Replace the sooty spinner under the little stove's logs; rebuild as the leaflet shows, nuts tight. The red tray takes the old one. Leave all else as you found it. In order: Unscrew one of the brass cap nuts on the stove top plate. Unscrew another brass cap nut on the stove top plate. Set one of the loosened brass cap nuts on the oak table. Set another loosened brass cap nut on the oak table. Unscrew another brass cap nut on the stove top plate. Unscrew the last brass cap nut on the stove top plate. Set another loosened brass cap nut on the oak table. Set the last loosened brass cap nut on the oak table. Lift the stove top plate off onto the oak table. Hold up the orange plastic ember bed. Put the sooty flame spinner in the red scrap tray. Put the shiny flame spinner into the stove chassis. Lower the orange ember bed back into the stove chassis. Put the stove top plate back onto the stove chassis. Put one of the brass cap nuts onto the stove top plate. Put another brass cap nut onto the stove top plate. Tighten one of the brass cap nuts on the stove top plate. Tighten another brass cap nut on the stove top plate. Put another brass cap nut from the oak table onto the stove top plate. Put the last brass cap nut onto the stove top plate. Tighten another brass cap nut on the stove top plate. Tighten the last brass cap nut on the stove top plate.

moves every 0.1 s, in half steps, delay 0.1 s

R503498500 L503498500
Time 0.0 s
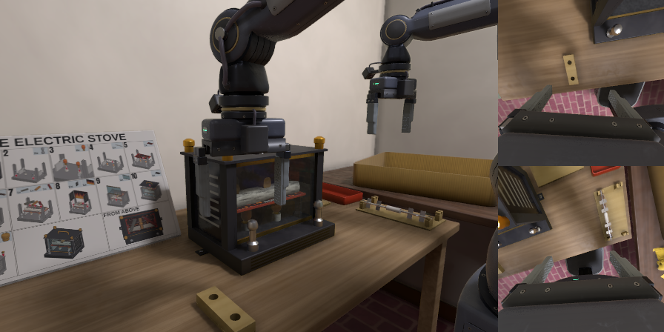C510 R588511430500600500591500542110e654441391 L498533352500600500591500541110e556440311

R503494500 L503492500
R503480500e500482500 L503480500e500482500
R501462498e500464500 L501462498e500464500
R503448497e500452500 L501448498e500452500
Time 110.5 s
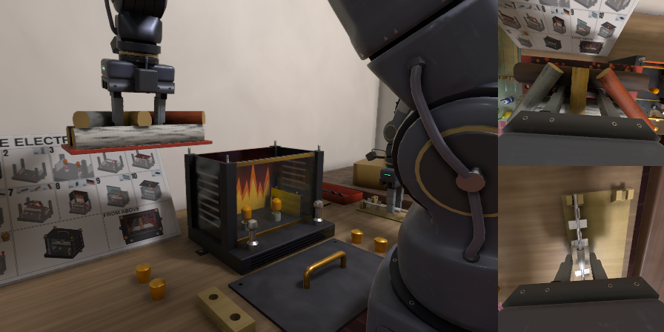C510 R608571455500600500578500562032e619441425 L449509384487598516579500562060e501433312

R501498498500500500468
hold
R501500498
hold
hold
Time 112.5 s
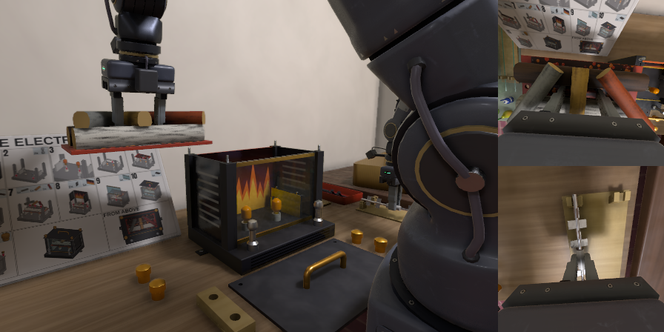C510 R608568455500600500578500562012e620439423 L449509384487598516579500562060e501433312

R472418503503482497500
R455408505504472495500
R444406506505466494500
R437404508505462494500
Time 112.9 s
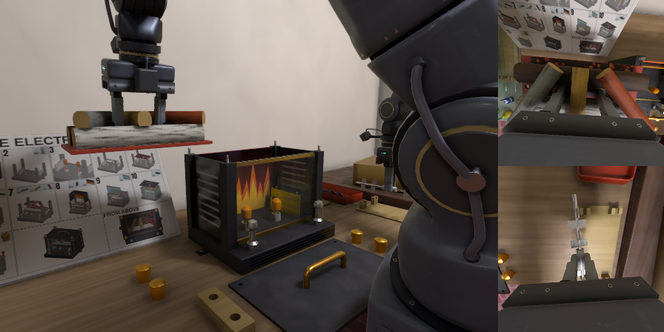C510 R602553456502600502571498571012e623432413 L449509384487598516579500562060e501433312

R437404508505462494500
R437402508507462495500
R438404507507462495500
R434408506507462495500
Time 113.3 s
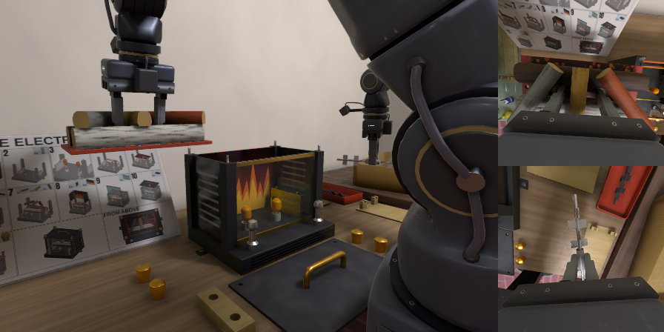C510 R589533458505600507549492586012e625427405 L449509384487598516579500562060e501433312

R425416501508460496500
R415430494508460496500
R404448482510458498500
R396464473510458498500
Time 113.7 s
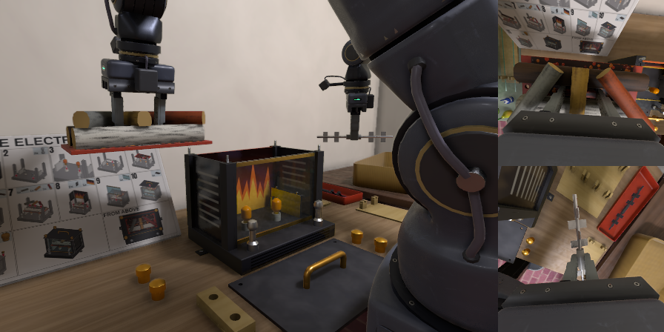C510 R571514458506599514520485597012e622426402 L449509384487598516579500562060e501433312

R392480465508460499500
R391492464508462499500
R392498462508462499500
R390500461509462502500
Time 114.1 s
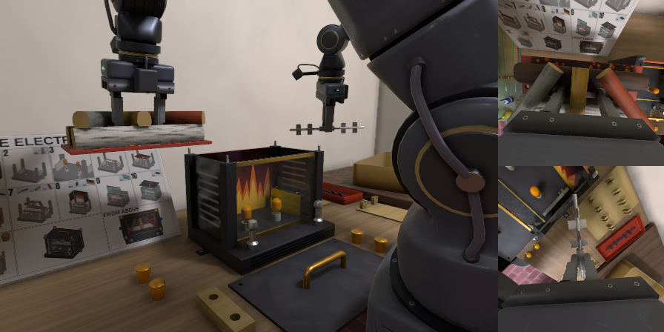C510 R552511453503598521495479598012e614427402 L449509384487598516579500562060e501433312

R390498461509462502500
R390498461509462502500
R393498461509462502500
R393498461507462503500
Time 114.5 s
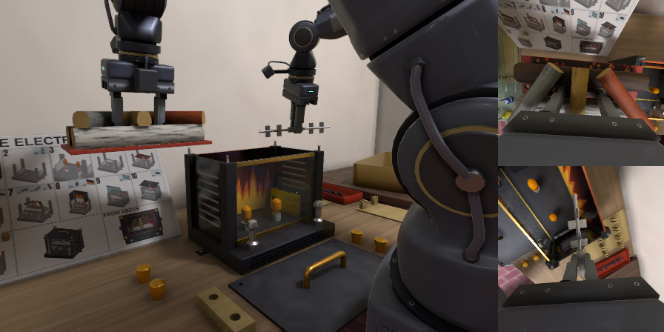C510 R529511445496596527469474591012e601430402 L449509384487598516579500562060e501433312

R390500461509462505500
R398508464509464505500e435528489
R420540472506472505500
R448574482503482503500
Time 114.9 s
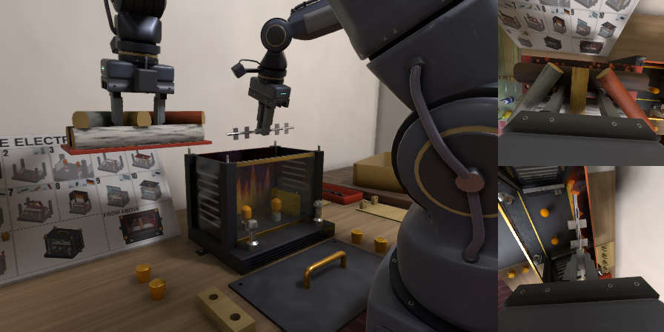C510 R506512437487594530446468578012e588435401 L449509384487598516579500562060e501433312

R477600494
R493610499
R503612503
R504606501
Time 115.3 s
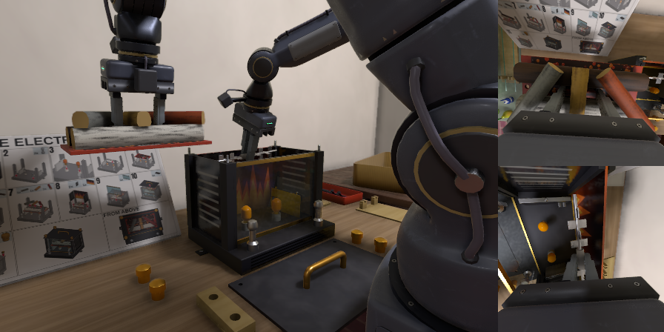C510 R498530435484594530441466573012e578442402 L449509384487598516579500562060e501433312

R504584501
R502554501
R503526500
hold
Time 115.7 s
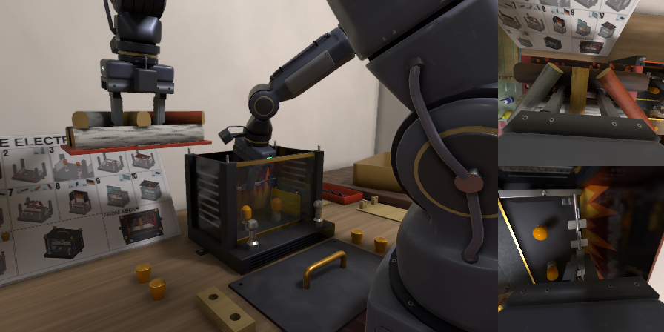C510 R499548435484594530441466573012e571448403 L449509384487598516579500562060e501433312

R503498500
hold
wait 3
R506498499
hold
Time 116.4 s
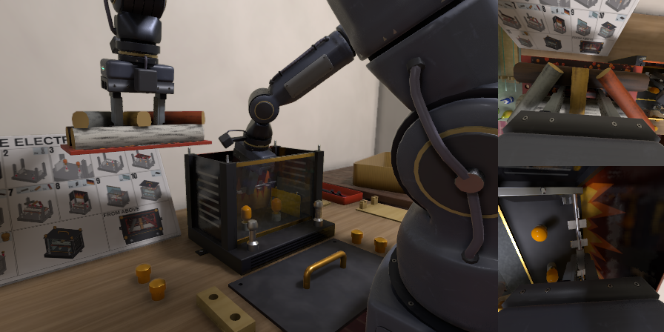C510 R499549435484594530441466573012e571449403 L449509384487598516579500562060e501433312

hold
hold
R502500501
R502504501
R503508500
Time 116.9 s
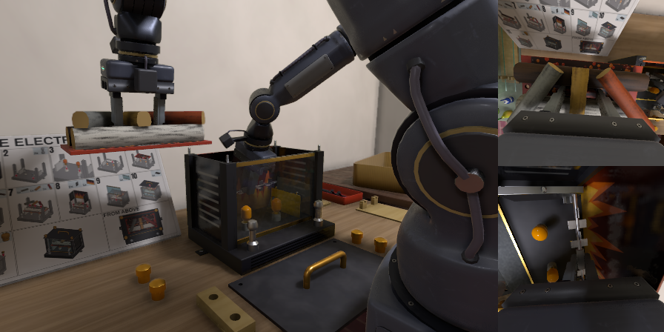C510 R499549435484594530441466573012e571449403 L449509384487598516579500562060e501433312

R503510500500500503500
R503510500
R500508497
R498508496
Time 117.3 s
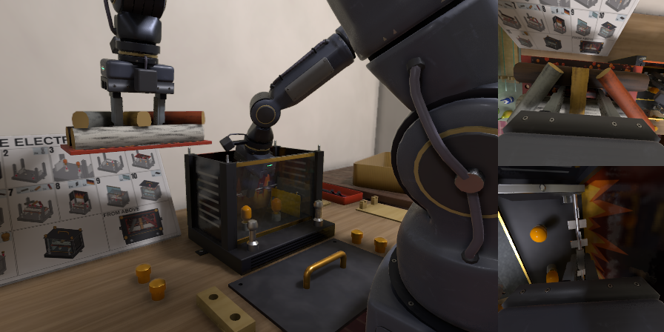C510 R499552435483594530441466573012e570450403 L449509384487598516579500562060e501433312

R500506497497500503500
R503506500494500508500
R504508501494500508500
R503510500
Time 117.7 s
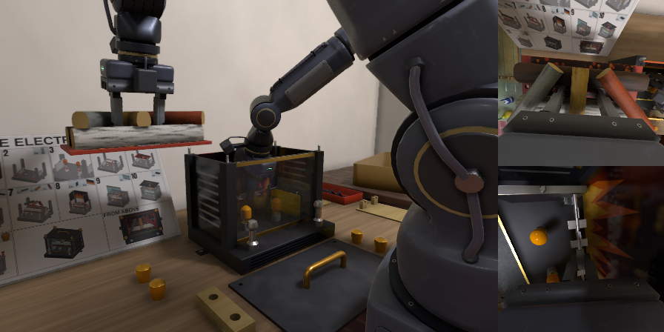C510 R498554435481594528442466574012e570450404 L449509384487598516579500562060e501433312

R501512498
R503510500
R503510500
R504510498
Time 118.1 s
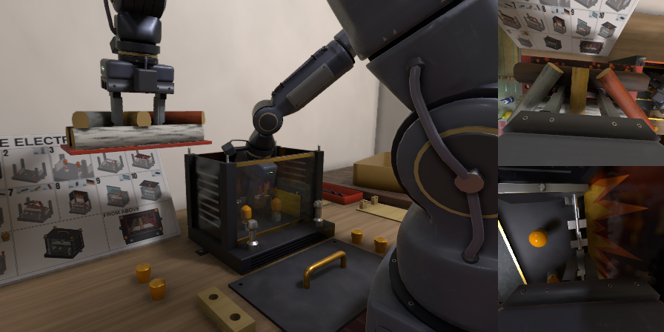C510 R498556435479594527442466574012e570451405 L449509384487598516579500562060e501433312

R503510500
R503510500
R503510500
R503510500
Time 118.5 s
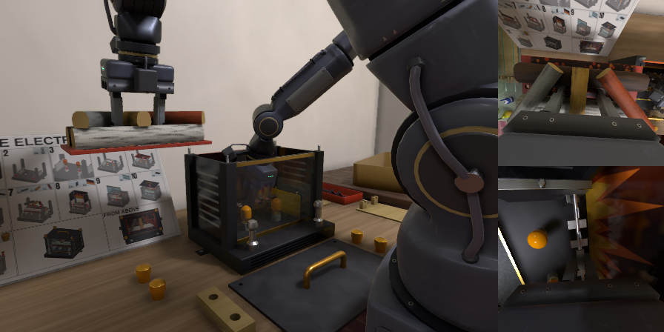C510 R498559435479594527442466574012e569452405 L449509384487598516579500562060e501433312

R503512500
hold
R503502500
hold
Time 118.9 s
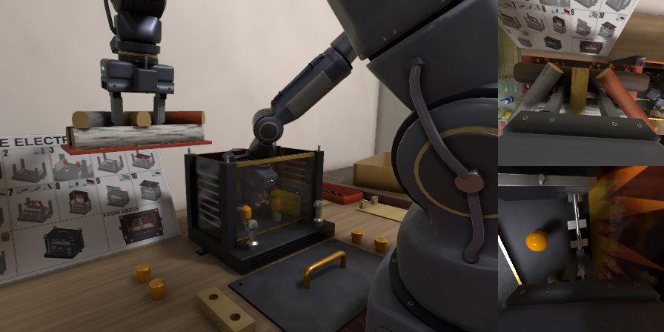C510 R498561435479594527442466574012e568453405 L449509384487598516579500562060e501433312

hold
R503500500500500500518
hold
hold
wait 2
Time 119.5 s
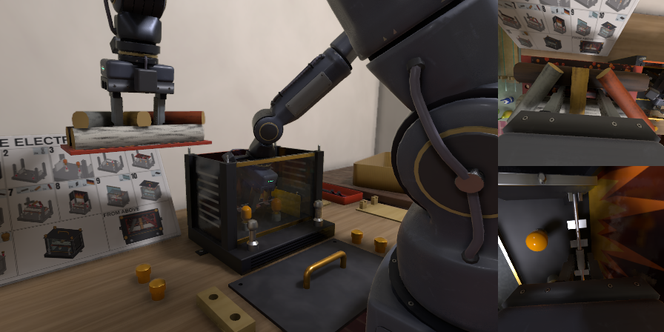C510 R498561435479594527442466574030e568453405 L449509384487598516579500562060e501433312

hold
R503492500
R503476500
R503456500
R501432498
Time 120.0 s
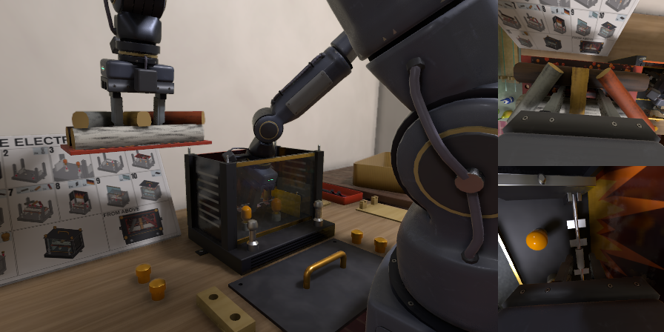C510 R499559435479594527442466574030e569453405 L449509384487598516579500562060e501433312

R501416498
R502404501
R503408500
R503404500
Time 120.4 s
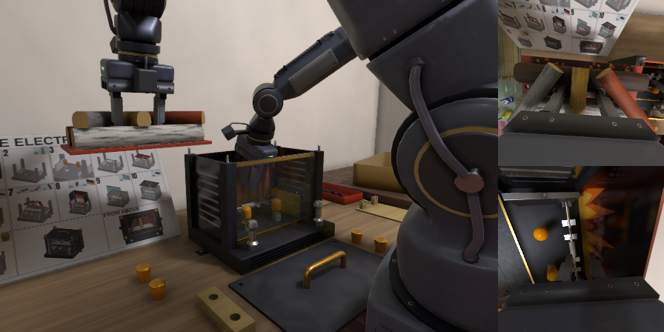C510 R498544435479594527442466574030e575446404 L449509384487598516579500562060e501433312

R504402501
R507392501
R519396502498504499515
R552416503497514497500
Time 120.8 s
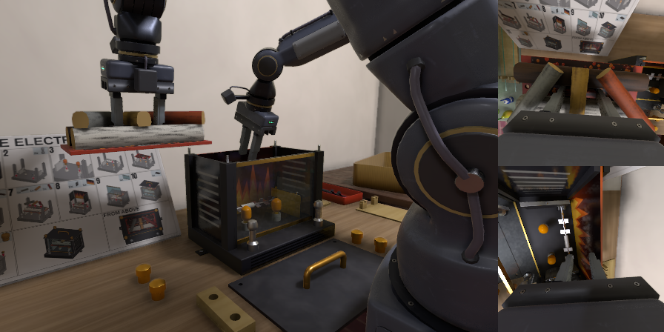C510 R499524435479594527442466574030e583439403 L449509384487598516579500562060e501433312

R583446505494524498500
R607472507493530497500
R615492507491534495500 L507494503
R617502507491534495500 L517494511
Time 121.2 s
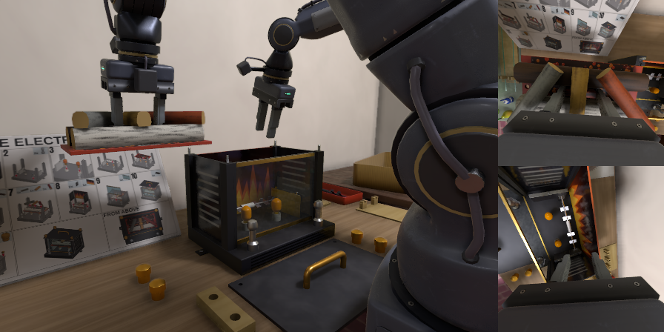C510 R513511436484595526453469583045e595432401 L449509384488598516579500562060e501433312

R616502506491534495500 L534496522
R620502507491534495500 L556496539
R617500507491534498500 L574496554
R619502508491534498500 L582496563
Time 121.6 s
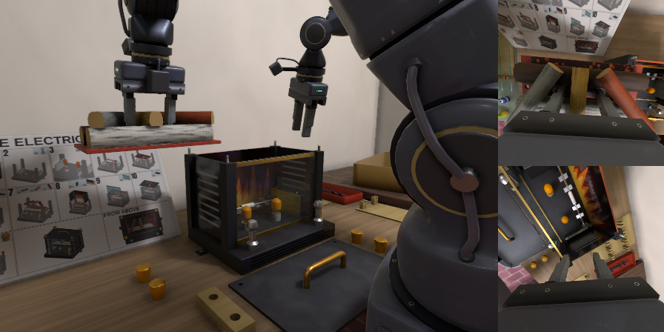C510 R539512437494597523476477594045e614425399 L457510390487598516578500562060e503432315

R617500507491534498500 L584498562
R616502506490534497500 L584498562
R616506503490536500500 L584496562
R611518499490536500500 L582496561
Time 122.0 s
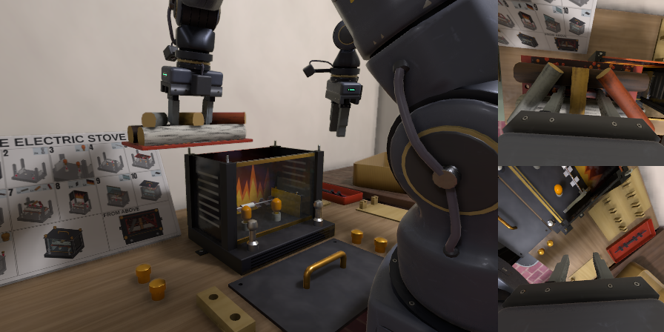C510 R560512439499598518497482598045e626424396 L471510401487598516578500562060e505431321

R608532497489538501500 L584496562
R596550492489538501500 L582498563
R585566486490536502500 L581498562
R573580482492534501500 L579498558
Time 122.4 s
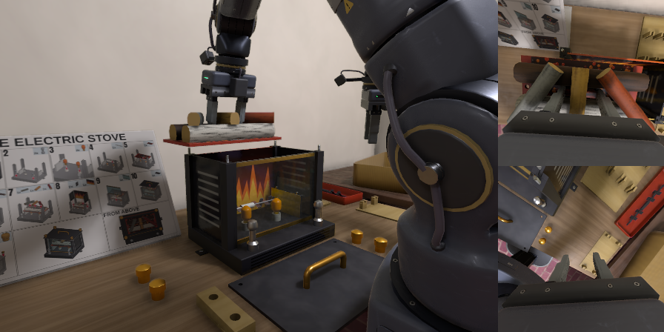C510 R582519439502600510524490597045e638423393 L488510414487598516578500562060e509432330

R565588480490534502500 L573496553500502497500
R557590479492534504500 L553496540
R551582482495532503500 L534496525
R539562483496524502500 L518496509502500501500
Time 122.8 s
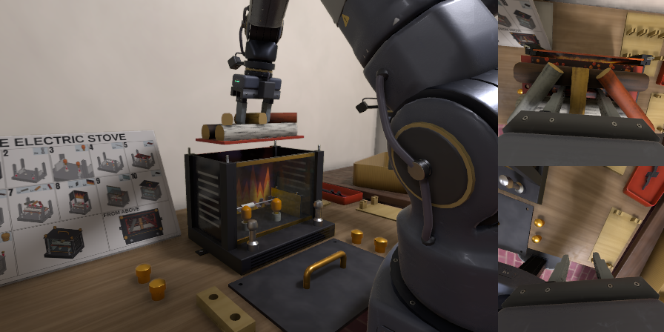C510 R597539435501600502549498587045e636424396 L503511426488598515579500562060e513435341

R526538490496514502500
R513518493
R504504498500502500500
hold
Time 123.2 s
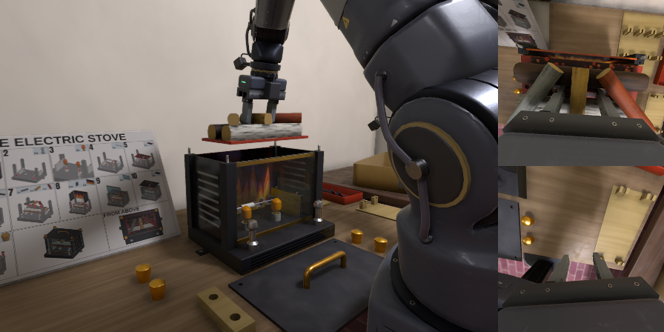C510 R602546433500600500557500582045e635425398 L505511427488598516579500562060e514434341

hold
R500498497
hold
L498496496
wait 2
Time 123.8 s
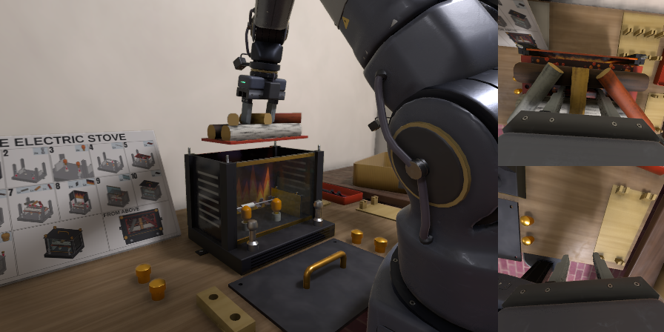C510 R602546433500600500557500582045e635425398 L504511427488598516579500562060e514434341

hold
L500508497
L500524497500498500500
L500546497
L501564498
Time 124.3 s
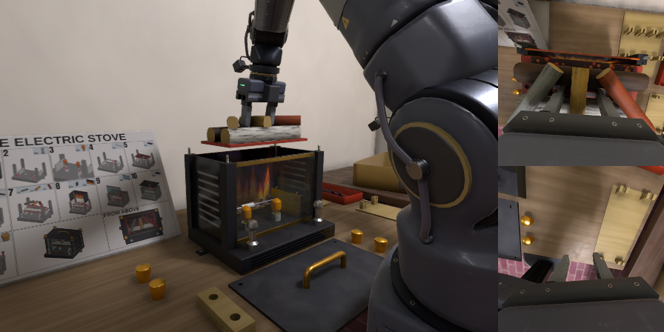C510 R602546433500600500557500582045e635425398 L504513427488598516579500562060e513435342

L500580497
L500590497
L501588496e485528532
L503582497
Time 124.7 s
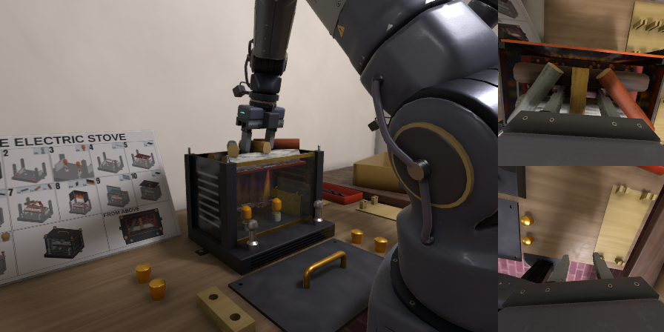C510 R602546433500600500557500582045e635425398 L504530427488598515578500562060e512438347

L501562496
L501538498
L501514498
hold
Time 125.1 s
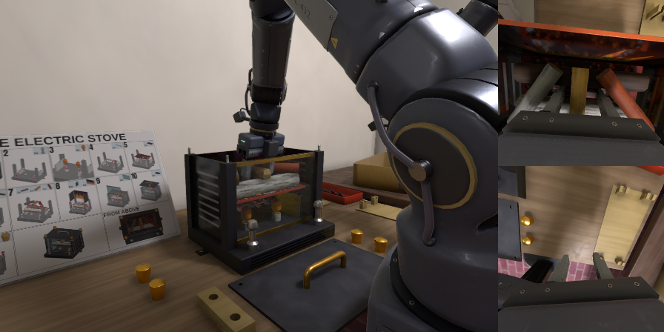C510 R602546433500600500557500582045e635425398 L504544427488598515578500562060e510443352

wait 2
L500496497
L500498497
L500500497
L501504498
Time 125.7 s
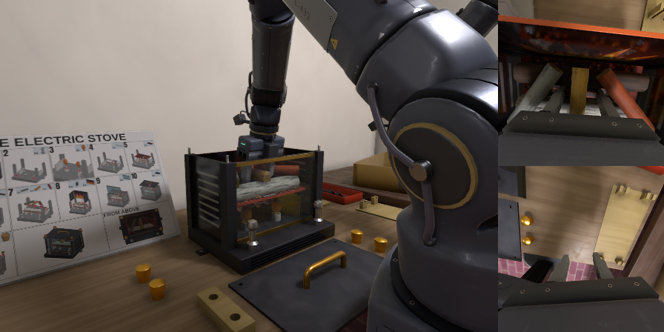C510 R602546433500600500557500582045e635425398 L504545427488598515578500562060e510443352

L501504498
L501506498
L500504497
L500506497
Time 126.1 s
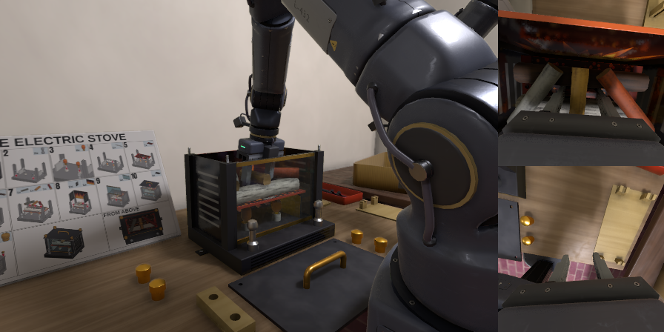C510 R602546433500600500557500582045e635425398 L504547427488598515578500562060e510444353

hold
L500500497
hold
hold
L500500497500500500510
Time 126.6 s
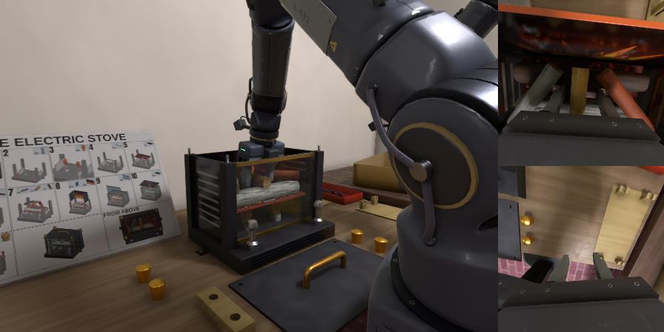C510 R602546433500600500557500582045e635425398 L504548427488598516578500562060e510445354

L500500497500500500505
hold
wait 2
L501498498
L501496498
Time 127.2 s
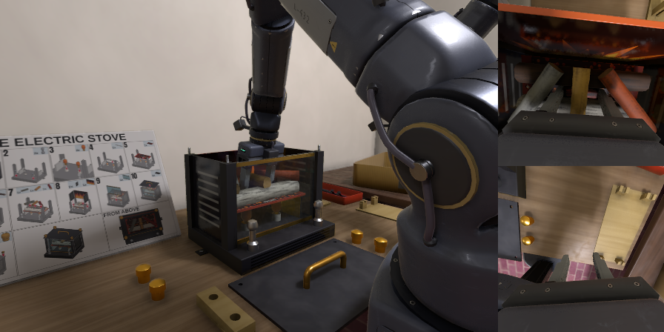C510 R602546433500600500557500582045e634425398 L504548427488598516578500562065e510445354

L504484495
L503470493
L506454489
L507442488
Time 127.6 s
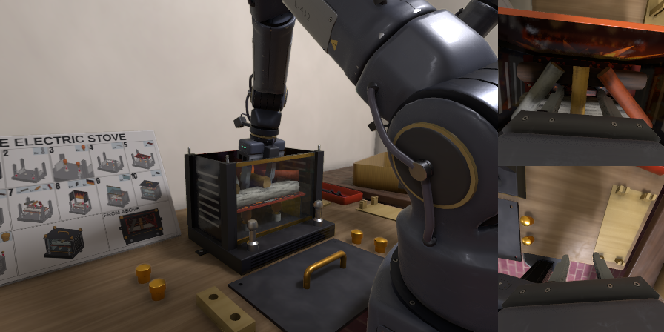C510 R602546433500600500557500582045e634425398 L505546426488598516578500562065e510443352

L510420485
L512400482
L515386478500502500500
L521388473500506500474
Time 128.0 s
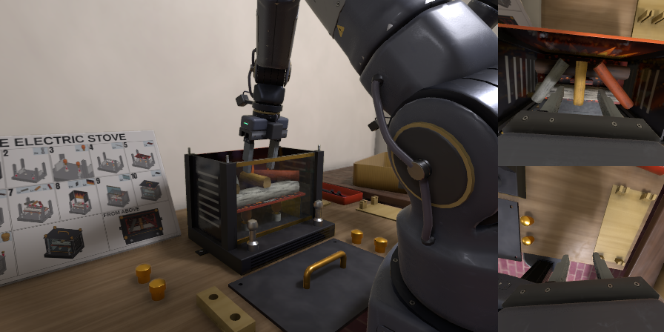C510 R602546433500600500557500582045e634425398 L507527423488598516578500562065e513435341

L534416451498520499500
L550450428495538496500
L561476408493550497500
L567494400493558497500
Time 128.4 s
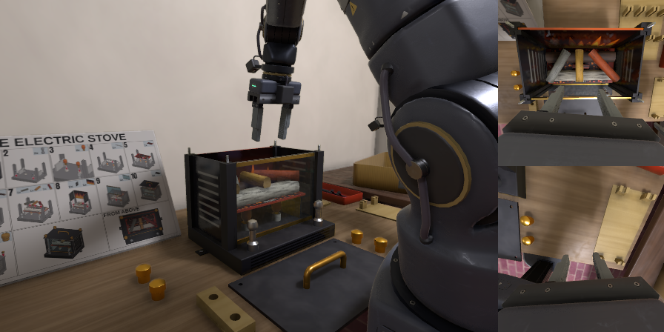C510 R602546433500600500557500582045e634425398 L513513415491598516586500551062e514430331

L566508399491560498500
L563520402491562498500
L554538413491564498500
L546558424490564500500
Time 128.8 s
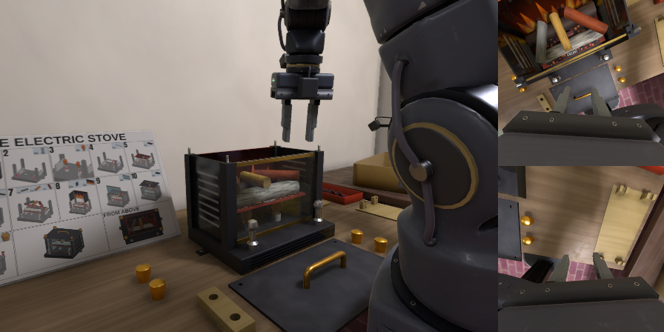C510 R602546433500600500557500582045e634425398 L526513395498599513599501511039e516426315

L533580439492564501500
L523598452492564501500
L514606463493560502500e467524558
L511610468492558504500
